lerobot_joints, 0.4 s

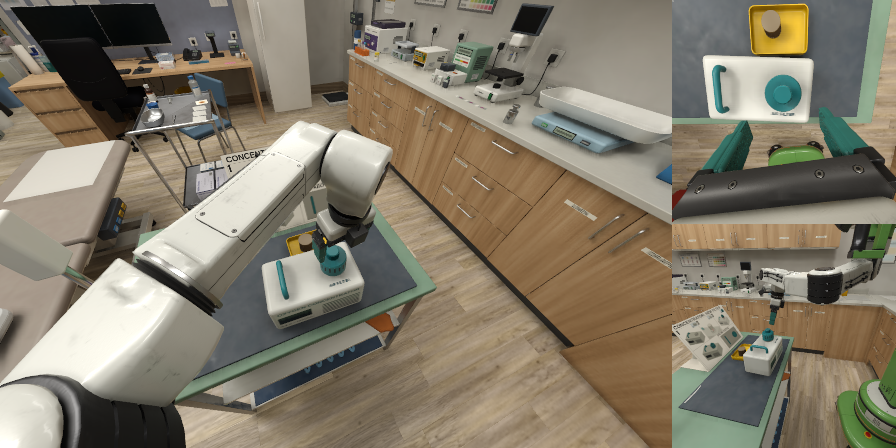R joints -59 83 91 114 -74 -86 122, 763 13 265, 19 0 -98, 6 -100 1, 90. Torso joints 535. Camera 512 158 654, 59 -32 -74, -47 -88 0
{"j1.pos": -59.1, "j2.pos": 82.9, "j3.pos": 91.1, "j4.pos": 113.9, "j5.pos": -73.8, "j6.pos": -85.6, "j7.pos": 121.5, "grip.pos": 95, "t1.pos": 534.8}

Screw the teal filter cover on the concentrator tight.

{"j1.pos": -62.6, "j2.pos": 81.7, "j3.pos": 88.6, "j4.pos": 123.2, "j5.pos": -70.3, "j6.pos": -88.5, "j7.pos": 112.6, "grip.pos": 95, "t1.pos": 535.0}
